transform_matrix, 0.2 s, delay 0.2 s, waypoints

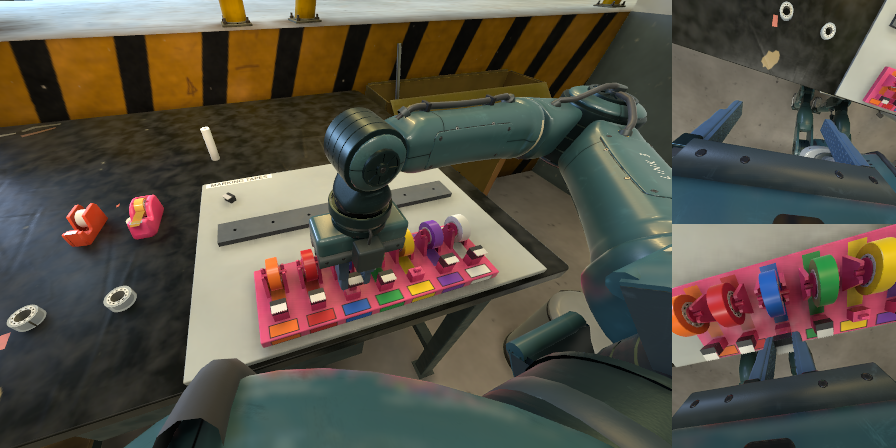R 298 -137 91, 0 -1 -100, -8 -100 1, 24. L 289 337 312, 0 0 -100, 0 -100 0, 110. Base. Head -22 45. Camera 105 -30 418, 66 -26 -70, -37 -93 0
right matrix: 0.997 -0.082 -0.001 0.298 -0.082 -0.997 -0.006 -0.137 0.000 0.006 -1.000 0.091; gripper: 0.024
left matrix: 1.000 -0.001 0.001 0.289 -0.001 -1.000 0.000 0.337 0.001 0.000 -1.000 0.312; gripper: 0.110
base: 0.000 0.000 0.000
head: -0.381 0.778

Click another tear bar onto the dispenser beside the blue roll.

right matrix: 0.996 -0.086 0.000 0.299 -0.086 -0.996 -0.004 -0.137 0.000 0.004 -1.000 0.076; gripper: 0.000
left matrix: 1.000 -0.001 0.001 0.289 -0.001 -1.000 0.000 0.336 0.001 0.000 -1.000 0.312
base: -0.001 -0.001 0.000
head: -0.377 0.777
